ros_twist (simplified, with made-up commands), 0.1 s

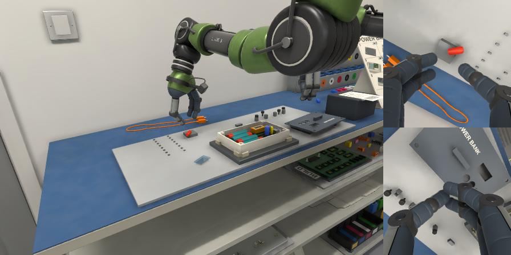R 395 -98 105, 0 0 -100, -87 48 0, 0, tips 0 -6 145, 12 4 146, -12 3 146. L 521 277 79, 21 -18 -96, -32 91 -24, 27, tips 0 23 146, 12 -21 147, -12 -22 147. Base. Camera -104 566 308, 84 -41 -36, -46 -89 -7

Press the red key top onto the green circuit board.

right_twist: {linear: {x: 0.000, y: 0.000, z: 0.000}, angular: {x: 0.00, y: 0.00, z: 0.00}}
right_gripper: {position: 0.000}
right_thumb: {thumb_x: 0.000, thumb_y: 0.000, thumb_z: 0.000}
right_index: {index_x: 0.000, index_y: 0.000, index_z: 0.000}
right_middle: {middle_x: 0.000, middle_y: 0.000, middle_z: 0.000}
left_twist: {linear: {x: -0.006, y: 0.010, z: 0.002}, angular: {x: -0.37, y: -0.10, z: 0.55}}
left_gripper: {position: 0.019}
left_thumb: {thumb_x: 0.000, thumb_y: -0.071, thumb_z: -0.010}
left_index: {index_x: 0.000, index_y: 0.063, index_z: 0.000}
left_middle: {middle_x: 0.000, middle_y: 0.056, middle_z: 0.001}
cmd_vel: {linear: {x: 0.000, y: 0.000}, angular: {z: 0.00}}
